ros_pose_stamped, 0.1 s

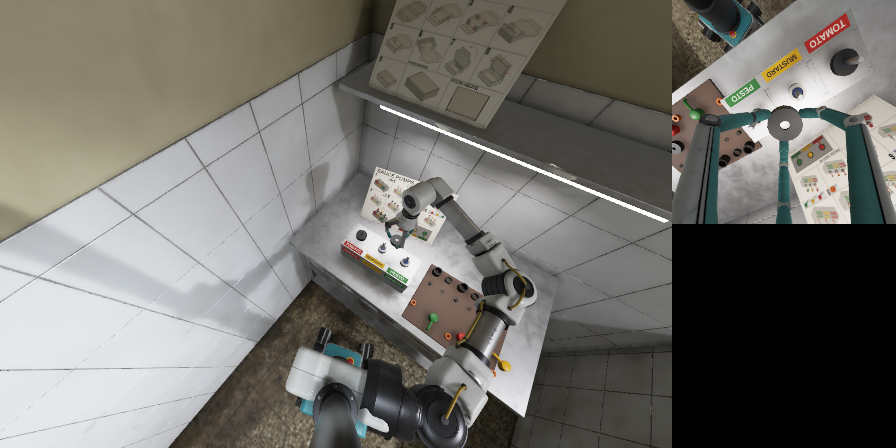R 558 -89 247, -1 0 -100, 99 16 -1, 47, tips 0 -29 199, 27 16 199, -26 15 199. Base. Camera 50 16 1095, 51 17 -85, 31 -95 0
pose: {position: {x: 0.5577, y: -0.0890, z: 0.2474}, orientation: {x: -0.647, y: -0.762, z: 0.002, w: 0.003}}
gripper: {position: 0.0473}
thumb: {thumb_x: 0.0000, thumb_y: -0.0286, thumb_z: 0.1988}
index: {index_x: 0.0269, index_y: 0.0158, index_z: 0.1991}
middle: {middle_x: -0.0262, middle_y: 0.0150, middle_z: 0.1992}
base: {forward: 0.0000, left: 0.0000, turn_left: 0.000}

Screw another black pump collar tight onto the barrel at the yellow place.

pose: {position: {x: 0.5603, y: -0.0793, z: 0.2400}, orientation: {x: -0.620, y: -0.785, z: -0.001, w: 0.002}}
gripper: {position: 0.0328}
thumb: {thumb_x: 0.0000, thumb_y: -0.0186, thumb_z: 0.1968}
index: {index_x: 0.0120, index_y: 0.0077, index_z: 0.1951}
middle: {middle_x: -0.0112, middle_y: 0.0064, middle_z: 0.1954}
base: {forward: 0.0000, left: 0.0001, turn_left: 0.000}
